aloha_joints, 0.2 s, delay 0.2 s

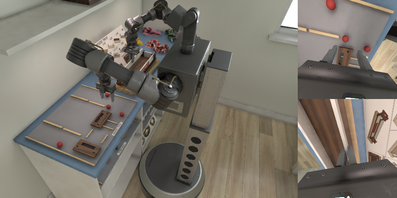R joints 111 41 -123 104 -68 10 -119, 518 -329 122, 1 0 -100, 100 0 1, 7. L joints 115 11 -128 114 -51 10 -82, 465 121 112, 0 0 -100, -100 -1 0, 62. Torso joints 726. Base. Camera -108 885 948, 27 -69 -67, -92 -39 3
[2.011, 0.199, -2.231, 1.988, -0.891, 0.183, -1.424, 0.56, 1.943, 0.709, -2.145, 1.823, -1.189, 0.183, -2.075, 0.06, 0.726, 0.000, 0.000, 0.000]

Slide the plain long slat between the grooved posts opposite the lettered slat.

[2.011, 0.199, -2.231, 1.990, -0.891, 0.182, -1.424, 0.56, 1.888, 0.708, -2.152, 1.813, -1.156, 0.137, -2.081, 0.00, 0.726, 0.000, 0.000, 0.000]
